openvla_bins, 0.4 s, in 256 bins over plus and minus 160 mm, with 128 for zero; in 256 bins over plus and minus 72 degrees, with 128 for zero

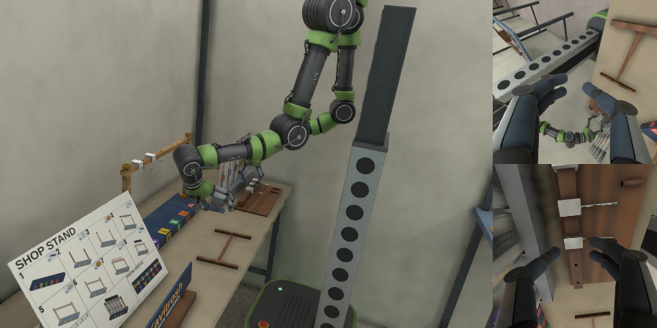R 20 86 1791, -7 94 35, 95 16 -25, 43, tips 0 -30 145, 12 30 146, -12 29 147. L -69 144 1229, 68 55 48, -73 43 54, 22, tips 0 20 145, 12 -19 147, -12 -19 146. Base. Camera 794, 10 -93 -36

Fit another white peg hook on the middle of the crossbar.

126 145 134 129 128 128 87 128 128 128 128 128 128 128 128 128 128 128 128 128 128 128 44 128 128 128 128 128 128 128 128 128 128 128 128
